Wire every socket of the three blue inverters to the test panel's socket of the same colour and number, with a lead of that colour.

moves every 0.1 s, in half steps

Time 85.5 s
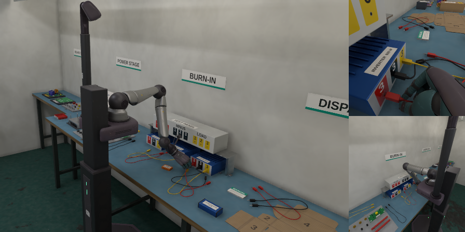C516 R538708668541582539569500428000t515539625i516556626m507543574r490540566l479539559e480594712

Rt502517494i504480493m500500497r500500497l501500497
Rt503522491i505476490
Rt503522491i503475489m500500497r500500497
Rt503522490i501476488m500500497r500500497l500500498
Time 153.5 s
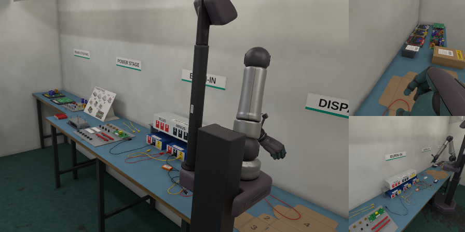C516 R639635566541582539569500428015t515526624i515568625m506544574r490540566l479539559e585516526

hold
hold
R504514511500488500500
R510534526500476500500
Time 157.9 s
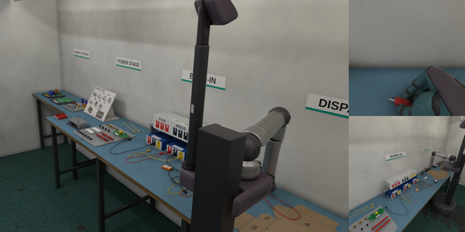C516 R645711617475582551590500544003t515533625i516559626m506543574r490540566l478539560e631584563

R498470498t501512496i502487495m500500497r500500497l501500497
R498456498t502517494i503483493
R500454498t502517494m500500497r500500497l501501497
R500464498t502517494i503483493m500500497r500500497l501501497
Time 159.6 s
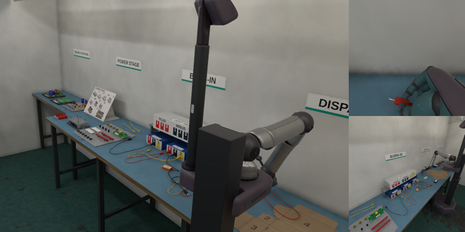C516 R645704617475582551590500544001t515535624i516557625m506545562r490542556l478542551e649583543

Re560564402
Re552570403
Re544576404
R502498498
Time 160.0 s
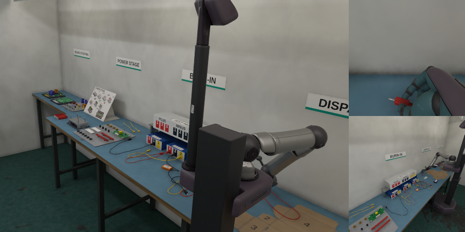C516 R645704617475582551590500544001t515535624i516557625m506545562r490542556l478542551e658594527

Re528586405
R500492498e519592408
R501474492e515564417
R502446488502502500500
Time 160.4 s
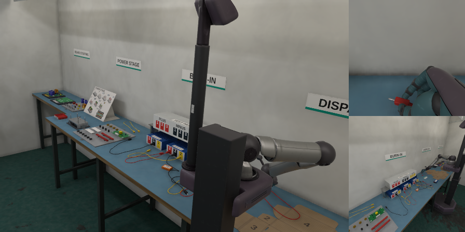C516 R645702617475582551590500544001t515535624i516557625m506545562r490542556l478542551e661606513

R501414482502504500500
R500390478500508500500
R500370476500510500500e502384476
R500362474500510500500e494376473
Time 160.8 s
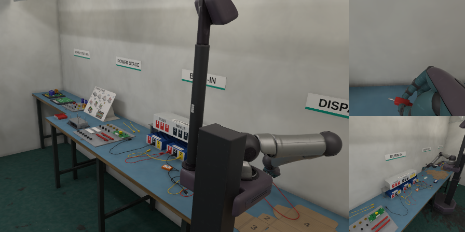C516 R646684614477582553592500540001t515535624i516557625m506545562r490542556l478542551e663594509

R503358472500510500500e485370469
R501356472500510500500e475364470
R501356472500510500500e463360468
R499356471500510500500e453362464
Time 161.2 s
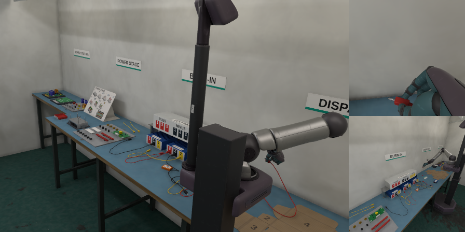C516 R647660609480582554594500534001t515535624i516557625m506545562r490542556l478542551e659572503

R501356472500510500500e439360462
R501356472500510500500e426358460
R501356472500510500500e412360457
R498356473500510500500e398364457
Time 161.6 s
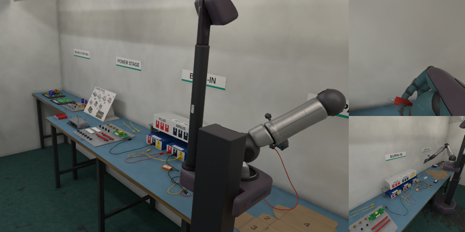C516 R647636605484582555596500528001t515535624i516557625m506545562r490542556l478542551e648548496

R501356472500510500500e382370454
R501356472498510500500e368380454
R501356472498510500500e362394453
R500356474500510500500e368416452
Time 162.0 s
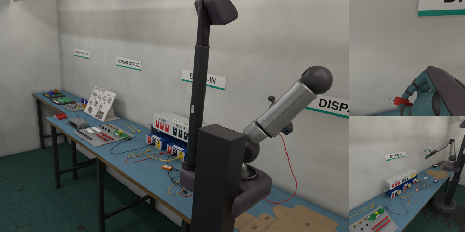C516 R648612600488582555597500522001t515535624i516557625m506545562r490542556l478542551e627528488

R500356474500510500500e396444443
R500358474502510502500e438478431
R499358471500510502500e469500428
R499358469500510502500e485510431
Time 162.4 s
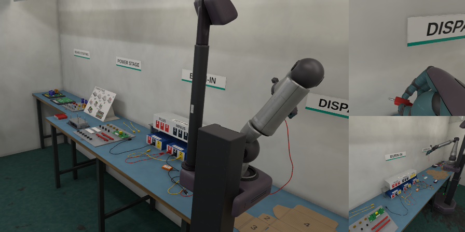C516 R648589596491582556599500516001t515535624i516557625m506545562r490542556l478542551e614521478

R494358463500512500500e484510439
R487360457500518500500e480508448
R476366446500524500500e471504453
R466372436500530502500e466502458
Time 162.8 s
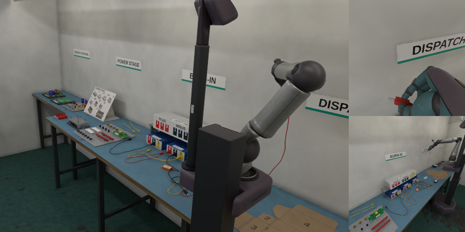C516 R646566589497582557600500506001t515535624i516557625m506545562r490542556l478542551e610522469

R456384424500536502500e466500462
R447396414500542502500e489508468
R440410407498548500500e516516478
R436424407500550500500e534520491
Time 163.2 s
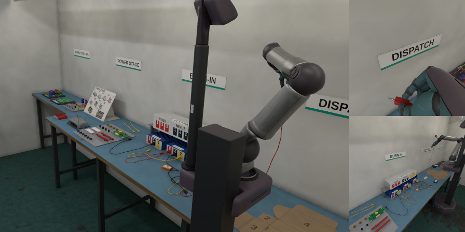C516 R638549575510583556598500482001t515535624i516557625m506545562r490542556l478542551e607523463

R439440411500548500500e528514501
R446452422500542500500e548516516
R456464436500534500500e571522534
R468474450500526500500e589528551
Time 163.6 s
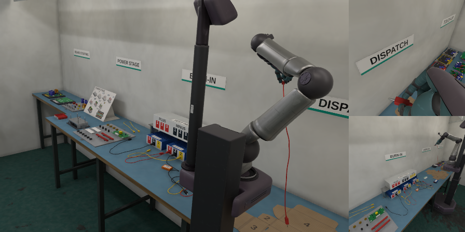C516 R629541563522582552592500461001t515535624i516557625m506545562r490542556l478542551e614526464

R482486471500518502500e568522545
Re538512530
R499498496
hold
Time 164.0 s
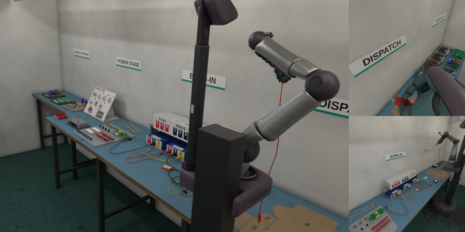C516 R628540560525583551590501455001t515535624i516557625m506545562r490542556l478542551e623529469

hold
hold
hold
hold
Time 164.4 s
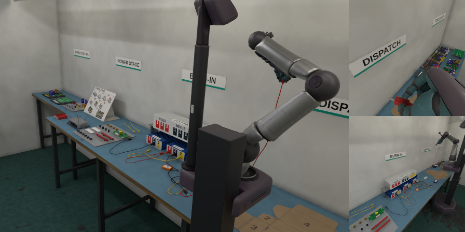C516 R628540560525583551589501455001t515535624i516557625m506545562r490542556l478542551e623529469

B499500500
B493500500
B482500500
B467500500
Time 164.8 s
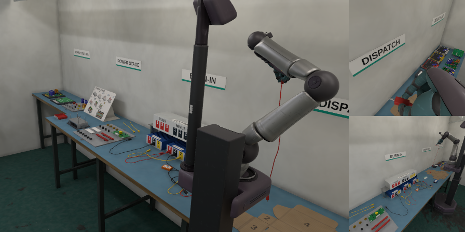C516 R625540558524583550589501455001t515535624i516557625m506545562r490542556l478542551e621529467

R491496490500500498500 B454500500
B444499500
B438499500
B436499500
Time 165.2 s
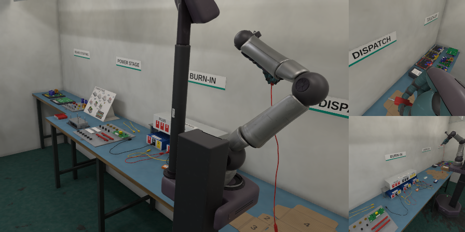C516 R608539540525583550589500455001t515535624i516557625m506545562r490542556l478542551e605529452

B437500500
B442500500
B450500500
B461499500
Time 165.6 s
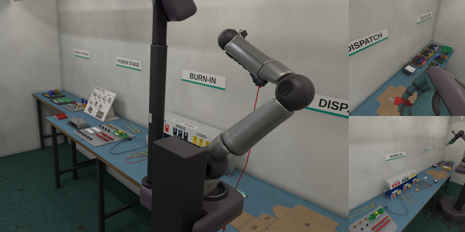C516 R590539524525582551589500455001t515535624i516557625m506545562r490542556l478542551e587529435

B474499500
B488500500
B498503500
B502509499
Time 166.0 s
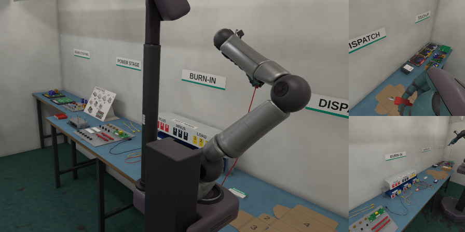C516 R587539522525583551589500455001t515535624i516557625m506545562r490542556l478542551e582529431

B501517499
B500526500
B499533500
B499540500
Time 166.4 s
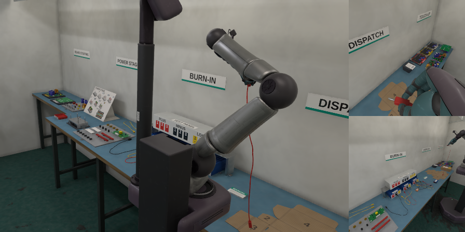C516 R580539530525583550589500455001t515535624i516557625m506545562r490542556l478542551e576529438

B499545499
B499551499
B499556499
B500562499
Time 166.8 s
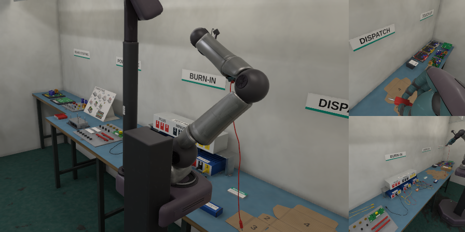C516 R565539545525583550589500455001t515535624i516557625m506545562r490542556l478542551e561529452

R496500501 B500566499
Rt503517494i503484494r500501500 B500569499
B499571499
B499573499
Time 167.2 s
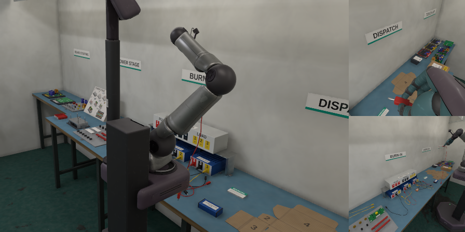C516 R545540566525583550589500455001t516535624i517557626m506545562r490543556l478542551e542529473

B499575499
B500575499
B500575499
B500573499
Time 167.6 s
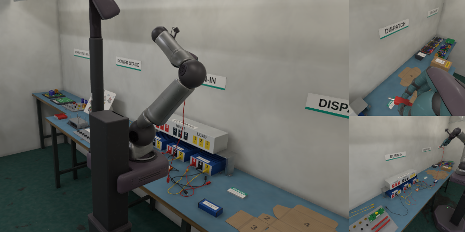C516 R524540589526583550589500454001t516535624i517557626m506545562r490543556l478542551e521529495

B499572499
B499569499
B499565499
B500560500
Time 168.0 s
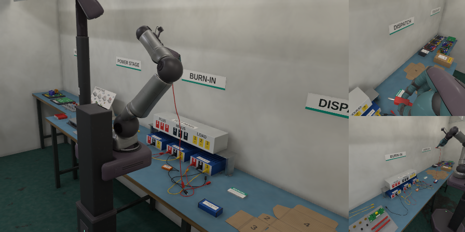C516 R505540609526583550589500454001t516535624i517557626m506545562r490543556l478542551e501529516

B500556500
B500551499
B500545499
B500538499
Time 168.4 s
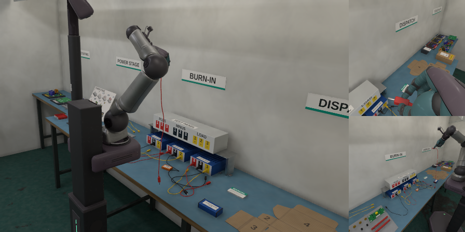C516 R491540625526583550589500454001t516535624i517557626m506545562r490543556l478542551e486529532

B500531500
B500524500
B500516500
B500509500
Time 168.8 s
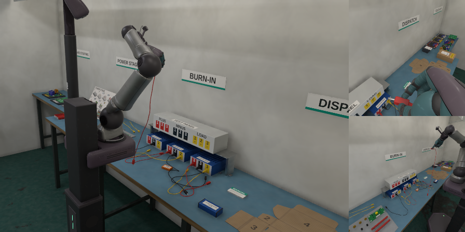C516 R485540631526583550589500454001t516535624i517557626m506545562r490543556l478542551e479529540

B501505500
B503509500
B508519500
B513532500
